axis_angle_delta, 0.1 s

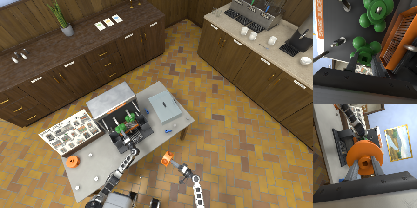R 476 -203 299, 36 93 0, 0 0 100, 37. L 618 262 285, 66 75 0, 4 -4 -100, 37. Base. Camera 276 -204 1574, 46 17 -87, 25 -97 -6

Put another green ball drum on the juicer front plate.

right position: 0.0 0.0 0.1; rotation: 0.92 -0.39 0.03 0.3; gripper: 0.0
left position: 1.5 1.7 0.0; rotation: -0.20 0.22 -0.96 0.2; gripper: 2.7
base: 0.0 0.0 0.0
